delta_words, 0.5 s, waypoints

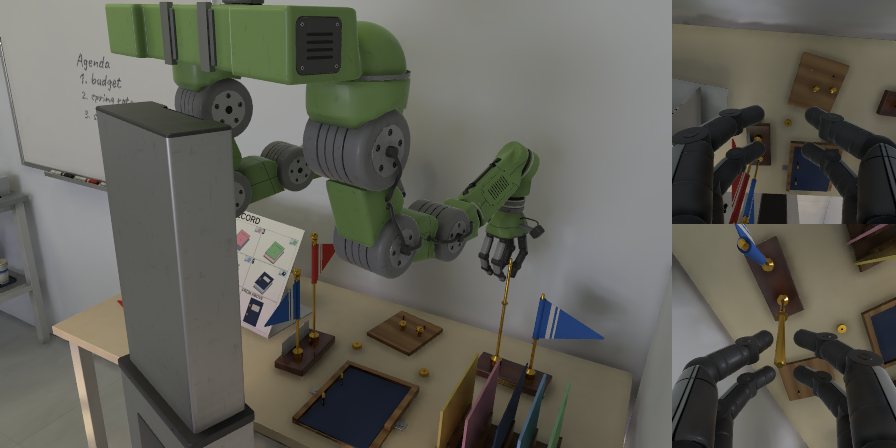R 388 547 1125, 0 100 -1, -83 0 -56, 17, tips 18 -16 147, 18 17 147, -18 16 147, -18 -16 146. L 124 481 1343, 0 100 0, 88 0 -47, 34, tips 18 25 147, 18 -25 146, -18 -25 146, -18 25 146. Base. Camera 815, 1 36 93, 100 -2 0

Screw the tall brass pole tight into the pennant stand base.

R left 4 near 5 ccw 21 open 1t500500500i500500500m500500500r500500500 L right 0 open 1i500500501m500500501r500501501 B500500500
